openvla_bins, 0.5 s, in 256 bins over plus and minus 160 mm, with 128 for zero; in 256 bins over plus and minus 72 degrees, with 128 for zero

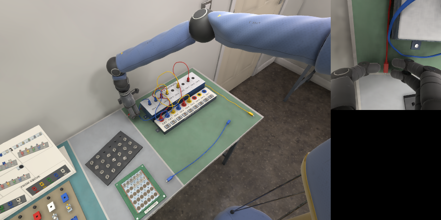R -211 16 1146, 5 62 78, 61 60 -52, 25, tips 0 -25 158, 15 23 160, -15 23 160. Base. Camera 921, -4 -61 -79

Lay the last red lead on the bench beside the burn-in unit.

126 132 130 129 127 128 42 128 128 128 128 128 128 128 128 128 128 128 128
